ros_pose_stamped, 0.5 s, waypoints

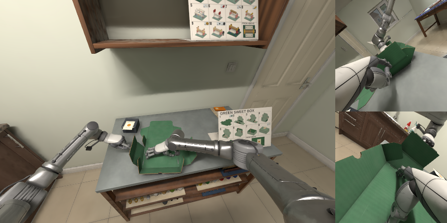R 579 36 -6, 2 0 -100, 0 100 0, 104, tips 6 -40 114, 24 142 112, 7 143 112, -12 144 108. L 601 278 70, 4 -27 -96, -1 96 -27, 0, tips 27 -85 102, 31 -119 131, 6 -43 73, -11 -41 64. Base. Camera 137 -1 717, 81 -2 -59, -3 -100 0
right_pose: {position: {x: 0.5786, y: 0.0361, z: -0.0059}, orientation: {x: -0.001, y: 1.000, z: 0.000, w: 0.010}}
right_gripper: {position: 0.1037}
right_thumb: {thumb_x: 0.0057, thumb_y: -0.0397, thumb_z: 0.1142}
right_index: {index_x: 0.0245, index_y: 0.1421, index_z: 0.1117}
right_middle: {middle_x: 0.0066, middle_y: 0.1428, middle_z: 0.1120}
right_ring: {ring_x: -0.0115, ring_y: 0.1436, ring_z: 0.1079}
left_pose: {position: {x: 0.6014, y: 0.2777, z: 0.0695}, orientation: {x: -0.007, y: 0.991, z: -0.135, w: 0.019}}
left_gripper: {position: 0.0000}
left_thumb: {thumb_x: 0.0272, thumb_y: -0.0854, thumb_z: 0.1017}
left_index: {index_x: 0.0313, index_y: -0.1188, index_z: 0.1308}
left_middle: {middle_x: 0.0057, middle_y: -0.0426, middle_z: 0.0735}
left_ring: {ring_x: -0.0107, ring_y: -0.0406, ring_z: 0.0635}
base: {forward: 0.0000, left: 0.0000, turn_left: 0.000}

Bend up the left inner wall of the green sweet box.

right_pose: {position: {x: 0.5773, y: 0.0337, z: -0.0219}, orientation: {x: -0.001, y: 1.000, z: 0.004, w: -0.001}}
right_thumb: {thumb_x: 0.0077, thumb_y: -0.0217, thumb_z: 0.1273}
right_index: {index_x: 0.0245, index_y: 0.1429, index_z: 0.1119}
right_middle: {middle_x: 0.0044, middle_y: 0.1279, middle_z: 0.1200}
right_ring: {ring_x: -0.0115, ring_y: 0.1437, ring_z: 0.1078}
left_pose: {position: {x: 0.6034, y: 0.2535, z: 0.1082}, orientation: {x: -0.003, y: 0.998, z: -0.059, w: -0.003}}
left_thumb: {thumb_x: 0.0277, thumb_y: -0.0851, thumb_z: 0.1016}
left_index: {index_x: 0.0309, index_y: -0.1206, index_z: 0.1299}
left_middle: {middle_x: 0.0056, middle_y: -0.0427, middle_z: 0.0699}
left_ring: {ring_x: -0.0107, ring_y: -0.0404, ring_z: 0.0638}
base: {forward: 0.0000, left: 0.0001, turn_left: 0.000}
